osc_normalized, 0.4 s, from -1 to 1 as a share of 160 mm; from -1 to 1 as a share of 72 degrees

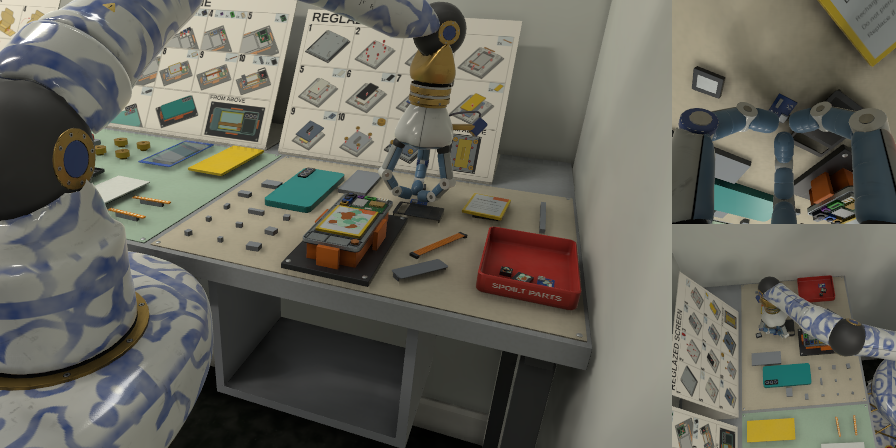R 584 -127 11, -3 3 -100, -96 -27 2, 12, tips 0 -14 133, 12 7 133, -12 7 133. Base. Camera -152 -419 324, 78 46 -42, 52 -85 3

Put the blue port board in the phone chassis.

[-0.002, 0.004, -0.053, 0.000, 0.000, 0.000, 0.84, 0.000, 0.000, 0.000, 0.000, 0.000, 0.000, 0.000, 0.000, 0.000, 0.000, 0.000, 0.000]
